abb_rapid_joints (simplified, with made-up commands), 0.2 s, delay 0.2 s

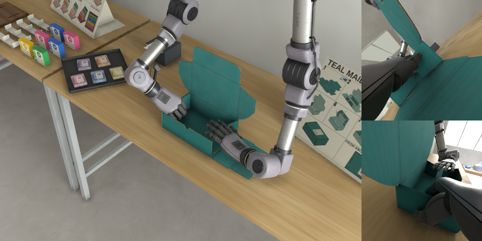R joints -10 4 70 -141 92 81, 170 -103 847, -44 -1 -90, -12 99 5, 5, tips 19 37 123, 21 57 124, 5 57 124, -12 57 121, -31 62 109. L joints -6 11 33 -97 88 18, 179 131 813, 2 -60 -80, 21 78 -59, 30, tips 55 -104 74, 30 -143 97, 5 -154 102, -20 -145 98, -44 -122 86. Torso joints 681. Base. Camera 1031 788 1915, -52 -53 -67, -72 70 0
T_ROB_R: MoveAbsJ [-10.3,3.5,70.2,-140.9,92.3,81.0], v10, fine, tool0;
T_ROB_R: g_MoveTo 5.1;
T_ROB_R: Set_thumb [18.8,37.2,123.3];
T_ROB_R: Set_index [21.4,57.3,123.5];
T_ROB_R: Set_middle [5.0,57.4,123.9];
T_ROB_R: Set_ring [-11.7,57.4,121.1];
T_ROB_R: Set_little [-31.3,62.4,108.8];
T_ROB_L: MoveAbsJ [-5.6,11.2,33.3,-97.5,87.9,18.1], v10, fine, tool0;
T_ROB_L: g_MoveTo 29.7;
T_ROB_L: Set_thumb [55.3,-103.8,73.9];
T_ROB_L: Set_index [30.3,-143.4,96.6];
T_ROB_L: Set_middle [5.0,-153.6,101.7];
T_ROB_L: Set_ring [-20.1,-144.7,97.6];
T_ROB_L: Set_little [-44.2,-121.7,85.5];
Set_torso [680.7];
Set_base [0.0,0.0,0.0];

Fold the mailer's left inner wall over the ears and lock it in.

T_ROB_R: MoveAbsJ [-9.9,3.9,69.7,-139.8,95.7,84.7], v30, fine, tool0;
T_ROB_R: g_MoveTo 0.0;
T_ROB_R: Set_thumb [19.2,67.9,108.0];
T_ROB_R: Set_index [20.4,45.2,118.5];
T_ROB_R: Set_middle [5.0,51.1,120.8];
T_ROB_R: Set_ring [-11.6,53.7,119.9];
T_ROB_R: Set_little [-30.9,61.6,108.7];
T_ROB_L: MoveAbsJ [-6.2,10.7,32.7,-98.7,84.9,17.3], v50, fine, tool0;
T_ROB_L: g_MoveTo 14.3;
T_ROB_L: Set_thumb [51.2,-105.1,75.0];
T_ROB_L: Set_index [27.3,-130.2,109.8];
T_ROB_L: Set_middle [5.0,-153.1,101.2];
T_ROB_L: Set_ring [-20.3,-144.0,97.7];
T_ROB_L: Set_little [-41.2,-113.9,94.3];
Set_torso [678.5];
Set_base [0.0,0.1,0.0];
